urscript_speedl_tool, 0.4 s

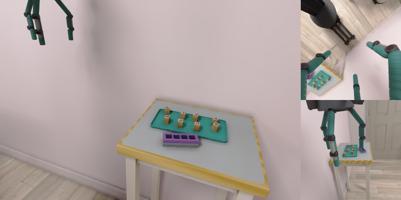R -347 113 684, 0 100 0, -93 0 36, 128. Base. Camera 361, 2 43 90, 100 -4 0

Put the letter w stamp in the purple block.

speedl(in_tool([0.000, 0.000, 0.000, 0.00, 0.00, 0.00]), a=5)
rq_move(0)
set_base([0.006, 0.000, -0.030])
